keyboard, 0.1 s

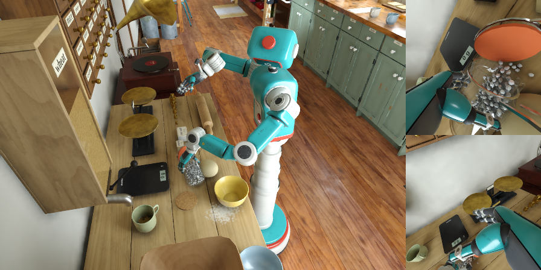R -99 541 923, -45 48 -75, -71 32 63, 63, tips 10 -8 81, 14 69 82, 3 70 83, -8 70 80, -19 69 68. L -96 825 783, 28 96 0, 94 -27 22, 63, tips 11 10 80, 14 -72 81, 2 -71 83, -8 -69 81, -18 -64 70. Camera 890, -3 64 77, 100 5 0

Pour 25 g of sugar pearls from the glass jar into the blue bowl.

L> d1 r4 s5 i3 j1 x6
